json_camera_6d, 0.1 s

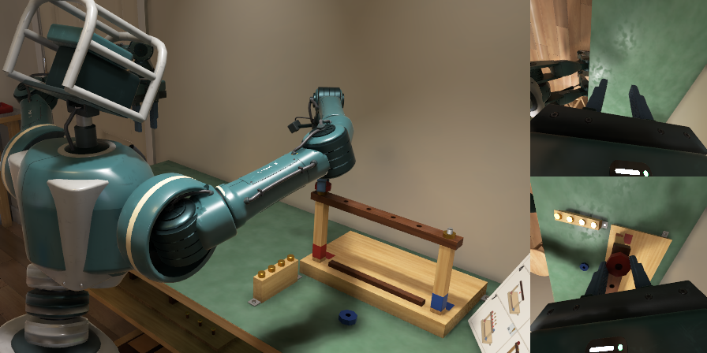R 143 17 1373, -2 93 36, 27 -34 90, 38. L -324 -139 1520, -3 93 37, 69 -25 68, 39. Base. Camera 764, 2 -93 -36
{"right": {"position": [0.143, 0.017, 1.373], "rotation": [-0.963, -0.115, 0.245, 0.270, -0.345, 0.899], "gripper": 0.038}, "left": {"position": [-0.324, -0.139, 1.520], "rotation": [-0.727, -0.269, 0.631, 0.686, -0.248, 0.684], "gripper": 0.039}, "base": [0.000, 0.000, 0.000]}

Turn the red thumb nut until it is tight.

{"right": {"position": [0.144, 0.017, 1.374], "rotation": [-0.958, -0.121, 0.260, 0.286, -0.343, 0.895], "gripper": 0.052}, "left": {"position": [-0.324, -0.139, 1.519], "rotation": [-0.727, -0.269, 0.631, 0.686, -0.248, 0.684], "gripper": 0.039}, "base": [0.000, 0.000, 0.000]}
